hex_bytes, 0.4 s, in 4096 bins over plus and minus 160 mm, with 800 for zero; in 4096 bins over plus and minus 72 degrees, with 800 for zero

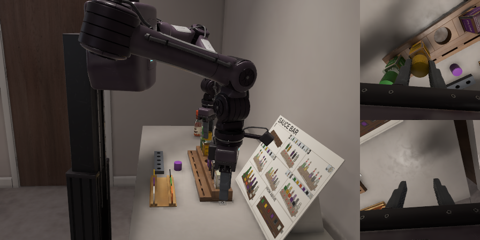R 121 374 705, 0 100 0, -25 0 -97, 50. L 132 429 1290, 0 100 0, -55 0 -84, 30. Base. Camera 1432, 1 27 96, 100 -3 0

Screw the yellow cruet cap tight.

8008008008008008008AE80480080C8037F99E6FF2800800800
